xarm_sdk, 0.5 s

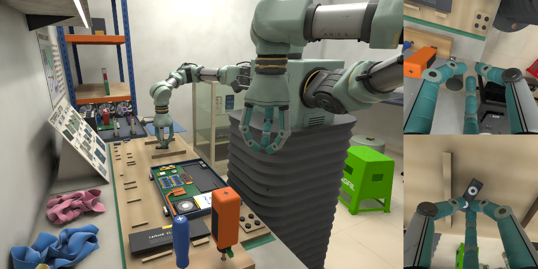R 414 -341 58, -1 2 -100, -39 -92 -1, 5, tips 0 -18 146, 6 4 145, -6 4 146. L 347 292 277, 0 0 -100, -72 -70 0, 16, tips 0 16 147, 14 -8 147, -14 -8 147. Base. Camera 651 671 467, -37 -87 -33, -92 39 0
right.set_servo_cartesian([414.0, -340.9, 58.4, -179.3, 1.1, -23.1])
right.set_gripper_position(29)
right.move_thumb(0.0, -17.8, 146.2)
right.move_index(5.7, 3.8, 145.5)
right.move_middle(-5.6, 3.7, 145.8)
left.set_servo_cartesian([346.9, 292.0, 276.9, 180.0, 0.2, -45.8])
left.set_gripper_position(94)
left.move_thumb(0.0, 16.0, 146.7)
left.move_index(13.7, -7.7, 146.7)
left.move_middle(-13.9, -7.8, 146.6)
base.move(0.0, 0.0, 0.0)

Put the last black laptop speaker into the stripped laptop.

right.set_servo_cartesian([395.5, -251.3, 58.0, -178.0, 2.1, -0.3])
right.set_gripper_position(0)
right.move_thumb(0.0, -8.5, 142.1)
right.move_index(-6.3, -3.4, 137.6)
right.move_middle(6.3, -3.7, 137.8)
left.set_servo_cartesian([346.8, 292.0, 276.9, 180.0, 0.2, -45.8])
left.set_gripper_position(98)
left.move_index(13.5, -7.6, 146.4)
left.move_middle(-13.7, -7.7, 146.3)
